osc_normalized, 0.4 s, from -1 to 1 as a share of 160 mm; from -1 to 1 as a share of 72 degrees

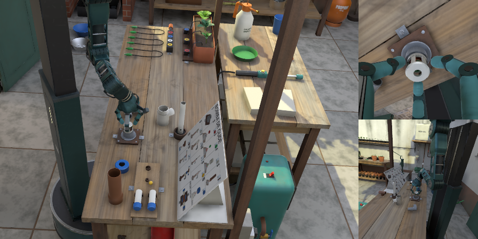R 121 -174 84, -3 -2 -100, -100 -1 3, 48, tips 0 -33 152, 28 16 152, -28 16 152. Base. Camera -384 -1398 1253, 41 64 -65, 87 -48 7

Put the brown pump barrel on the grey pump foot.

[0.029, -0.364, 0.284, -0.240, -0.063, -0.063, 0.15, 0.000, -0.020, 0.003, 0.018, 0.008, 0.003, -0.018, 0.011, 0.003, 0.000, 0.000, 0.000]
